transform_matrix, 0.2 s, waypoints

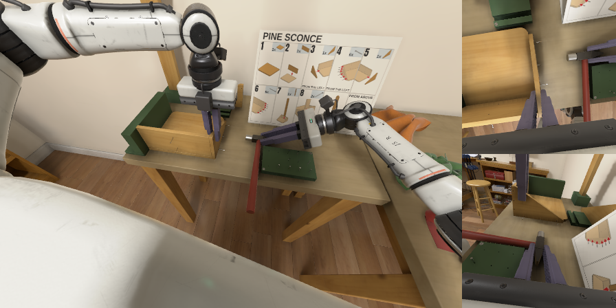R 537 44 17, -16 85 -50, 98 18 0, 21. L 437 188 77, 1 -1 -100, 16 -99 1, 10. Base. Head 20 52. Camera 140 25 415, 58 21 -79, 34 -94 0
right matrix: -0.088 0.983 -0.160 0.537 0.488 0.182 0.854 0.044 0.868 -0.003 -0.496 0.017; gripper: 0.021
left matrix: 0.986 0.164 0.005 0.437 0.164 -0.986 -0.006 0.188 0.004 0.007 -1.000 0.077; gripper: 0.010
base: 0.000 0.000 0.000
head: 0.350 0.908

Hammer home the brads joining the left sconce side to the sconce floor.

right matrix: -0.087 0.983 -0.161 0.537 0.489 0.182 0.853 0.044 0.868 -0.005 -0.497 0.017; gripper: 0.000
left matrix: 0.987 0.159 0.006 0.437 0.159 -0.987 -0.006 0.191 0.005 0.007 -1.000 0.073; gripper: 0.000
head: 0.348 0.908
